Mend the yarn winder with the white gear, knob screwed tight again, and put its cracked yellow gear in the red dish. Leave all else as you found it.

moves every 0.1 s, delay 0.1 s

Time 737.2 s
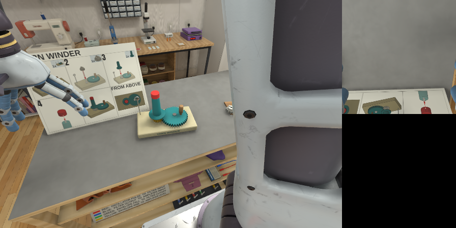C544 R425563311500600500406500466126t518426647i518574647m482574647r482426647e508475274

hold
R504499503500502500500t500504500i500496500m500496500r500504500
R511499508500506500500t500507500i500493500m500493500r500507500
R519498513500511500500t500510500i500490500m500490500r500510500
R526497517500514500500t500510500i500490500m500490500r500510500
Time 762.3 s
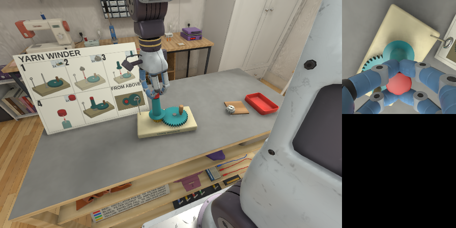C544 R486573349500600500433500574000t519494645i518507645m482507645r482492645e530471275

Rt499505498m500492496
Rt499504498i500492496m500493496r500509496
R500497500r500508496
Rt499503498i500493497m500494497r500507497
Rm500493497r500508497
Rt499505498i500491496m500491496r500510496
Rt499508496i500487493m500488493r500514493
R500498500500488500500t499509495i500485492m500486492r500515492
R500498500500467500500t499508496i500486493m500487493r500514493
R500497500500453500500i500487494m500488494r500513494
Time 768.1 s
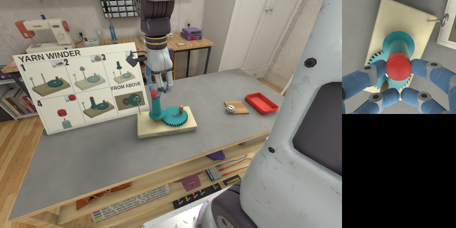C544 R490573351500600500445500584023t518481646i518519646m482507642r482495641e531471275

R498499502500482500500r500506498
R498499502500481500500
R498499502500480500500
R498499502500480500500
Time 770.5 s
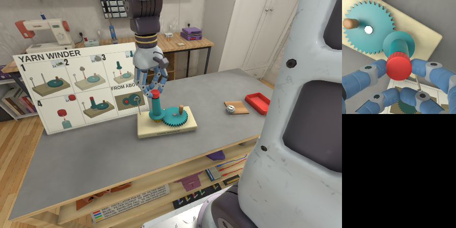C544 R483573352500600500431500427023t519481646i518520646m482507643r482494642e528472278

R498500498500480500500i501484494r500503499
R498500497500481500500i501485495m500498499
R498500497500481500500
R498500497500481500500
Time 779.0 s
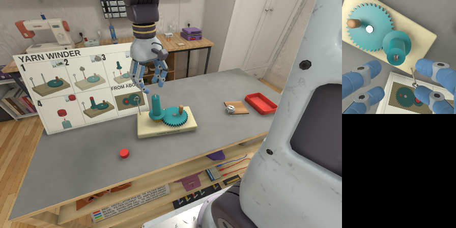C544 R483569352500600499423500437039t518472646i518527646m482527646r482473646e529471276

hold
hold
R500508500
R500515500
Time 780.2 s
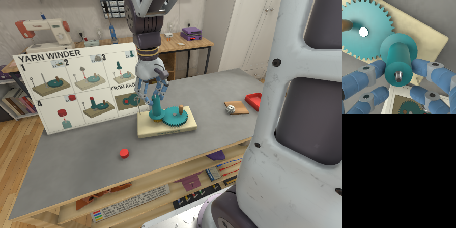C544 R483581352500600500423500436026t518479646i518521647m482519646r482481646e526473281

Rt500513495i500481492m500483493r500517493
Rt500521491i500470485m500474487r500526487
Rt500522491i500469485m500476488r500524488
Rt500523491i500468485
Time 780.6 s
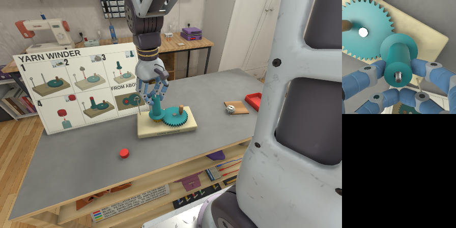C544 R483581352500600500423500436022t518481646i518519646m482505641r482495641e526473281

R500499500r500516492
R500494500m500485492
R500487500t501521491i500469485m500485493r500515493
R500479500t501519492i500471487m500487494r500512494
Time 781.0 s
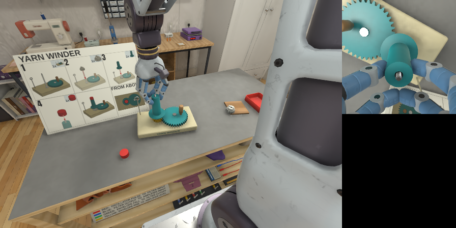C544 R483578352500600500423500436022t518482646i518519646m482506641r482495641e527472280

R500472500t500518492i500473488m500489495r500510495
R500468500t500516494i500475490m500491496r500509496
R500466500t500515494i500476491m500492497r500508497
R500466500i500477491m500493497r500507497
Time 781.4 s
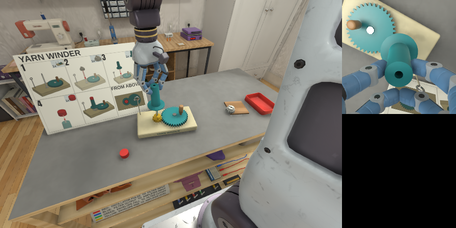C544 R483565352500600500423500436022t518481646i518520646m482506642r482494642e529471275

R500467500t500514494i500478491m500494497r500506497
R500471500t500513495i500480492m500496498r500504498
R500477500t500512496i500481493r500503499
R500488500m500497499
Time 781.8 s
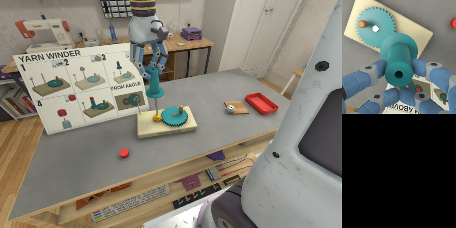C544 R483553352500600500423500436023t519481646i518520646m482506642r482494642e531471273

Rt500512496i500482494
Rt500512496i500483494m500498499r500502499
Rt500511496i500484494m500499499
R499500500500501500500t500510497i500486495m500500499r500500499
R493497498500503500500t500509497m500501500r500499500
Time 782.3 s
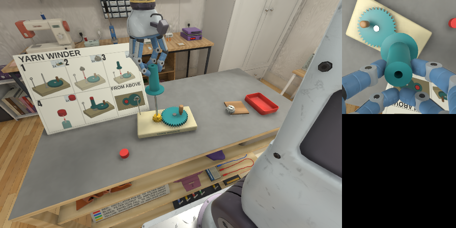C544 R483552352500600500423500437023t519481647i518520646m482507642r482494642e531471272

R485496496500506500500m500499500
R475504493500509500500t500511496i501484495m500498500r500502500
R466515491500511500500t500512496i501483494m500497499r500503499
R460524489500513500500i501483494
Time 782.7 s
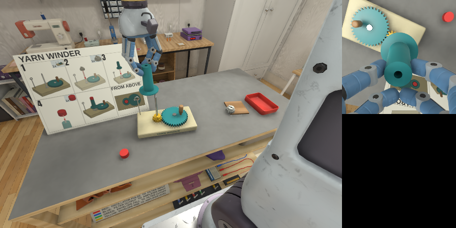C544 R475553350500600500416500445023t519480647i518520647m482507642r482493642e528471275

R458529488500515501500t500511496i501485494m500498499r500502499
R458533488500516501500t500510496i501486495m500499500r500501500
R461537489500516501500t500509496i501487495m500501500r500499500
R465542491500516501500t500509497i501487496
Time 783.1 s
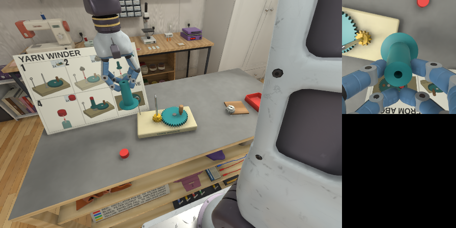C544 R457566345500600500406500465023t519480647i518520646m482507642r482493643e518474281

R471544492500516501500i501487496
R480543494500514500500t500513495i501482493m500495498r500505498
R488540497500512500500t500514494i501480492m500493497r500507497
R494533498500509501500t500515494i501479492m500493497r500507497
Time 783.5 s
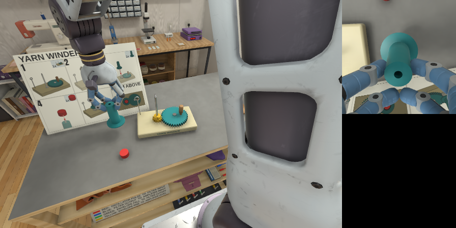C544 R446585342501600500401501487023t518481646i518520646m482507642r482493642e508478287

R498525499500505501500t500515495i501479492m500494498
R500515500i501479492r500506498
R500509501t500514495i501479492
R500504500t500513495i501481493m500496498r500504498
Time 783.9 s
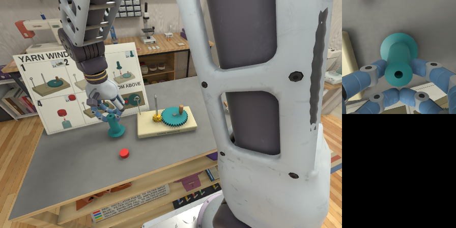C544 R445594341500600500400500494023t519481647i518520646m482506642r482494642e505480289

Rt500511497i501484495m500499500r500501500
Rt500509497i501487496m500501500r500499500
Rt500508498i501488497m500503501r500498501
Rt500506498i501491498m500502501
Rt500502499i500497499m500499500r500501500
Rt500499500i500499500
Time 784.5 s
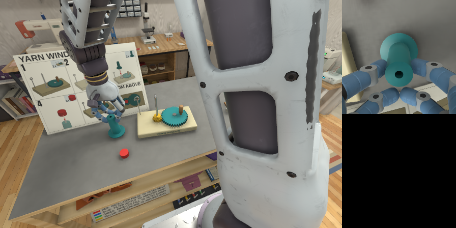C544 R445595341500600500400500493024t519481647i518521647m482509643r482492643e505480290

Ri500500499m500499500r500500499
Rt500499500i500501500m500501500r500499500
R500500500t500499500r500498500
Rt500497500i500503500m500503500r500497500
Rt500494500i500507500m500511501r500489502
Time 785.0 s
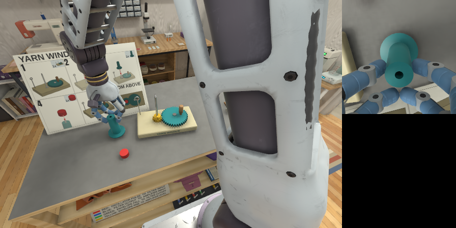C544 R445595341500600500400500493028t519479647i518522647m482508643r482492643e505480290

Rt500494500m500515503r500485503
Rt500497500i500504500m500514503r500486503
Ri500500499m500510502r500490502
Ri500499500
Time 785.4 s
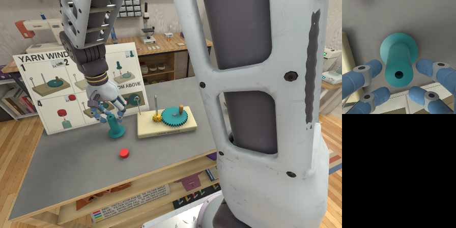C544 R445595341500600500400500493039t519473647i518528647m482524646r482476646e505480290

Ri500499500
hold
Rr500499500
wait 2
R500492500
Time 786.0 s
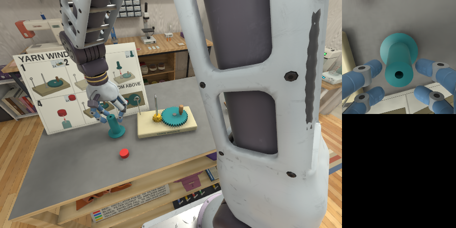C544 R445595341500600500400500493038t519473647i518527647m482526646r482473646e505480290

R501483500501501500500
R506479500505505499500
R511480499508509498500
R518484498510511498500
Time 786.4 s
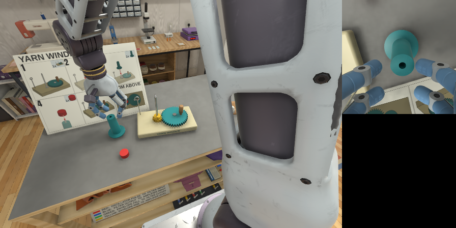C544 R449586341502600508400502503038t519473647i518527647m482526646r482473646e510477285

R523490498511512497500
R526495498512512497500
R526497498512512497500
R527499498512512497500
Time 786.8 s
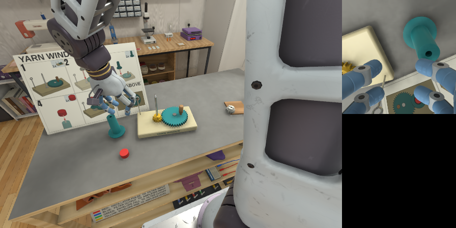C544 R459584341508597523402504519038t519473647i518527647m482526646r482473646e517473277

R526500499512512497500
R526500499511512497500
R526500498511513496500
R527500498512513496500
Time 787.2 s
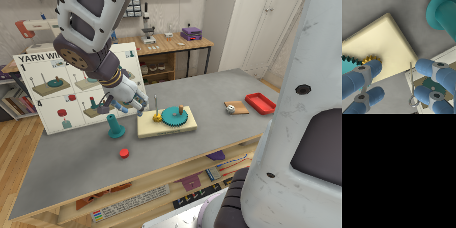C544 R472584341519590538408503539038t519473647i518527647m482526646r482473646e522472272

R526501498512512497500
R522501499510510498500
R517501499507508498500
R510500499504505498500
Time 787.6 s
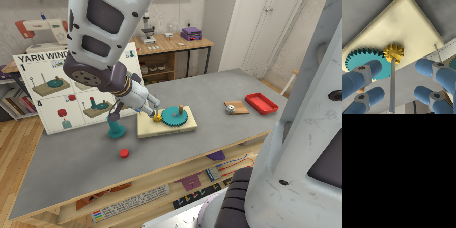C544 R480584341527585546414500551038t519473647i518527647m482526646r482473646e524471270

hold
hold
hold
R504504507
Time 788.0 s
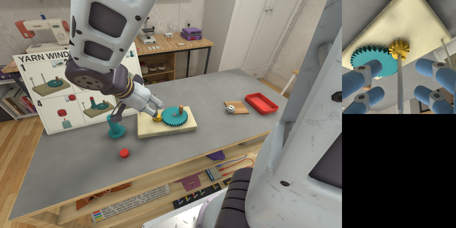C544 R481584341529584547415500552038t519473647i518527647m482526646r482473646e524471270

R508509514
R512514520
R513517521
R510522517
